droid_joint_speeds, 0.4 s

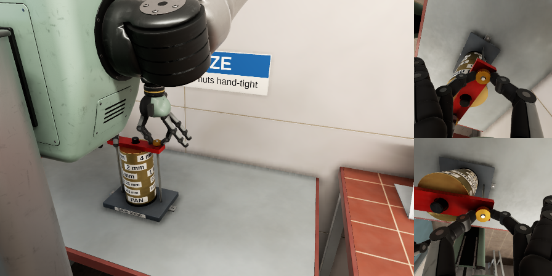R joints 113 11 -119 124 -57 6 -85, 369 -29 259, -1 1 -100, 24 -97 -2, 19, tips 0 -19 144, 23 97 134, 0 18 146, -23 94 136. L joints 109 30 -117 133 -67 1 34, 370 128 258, 0 1 -100, 91 42 0, 19, tips 0 20 144, 23 -96 135, 0 -17 146, -23 -98 133. Torso joints 860. Base. Camera -329 -433 650, 85 29 -43, 33 -94 1

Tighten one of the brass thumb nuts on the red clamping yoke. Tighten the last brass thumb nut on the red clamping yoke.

[-0.15, 0.07, 0.14, -0.02, -0.19, -0.05, 2.05, 0.97, 0.000, 0.000, 0.000, 0.000, -0.015, 0.010, 0.000, 0.000, 0.000, 0.000, -0.010, 0.007, 0.05, -0.03, -0.08, 0.00, 0.08, 0.00, -2.08, 0.97, 0.000, 0.000, 0.000, 0.000, 0.012, 0.009, 0.000, 0.003, 0.000, 0.000, 0.020, 0.012, 0.004, 0.000, 0.000, 0.000]
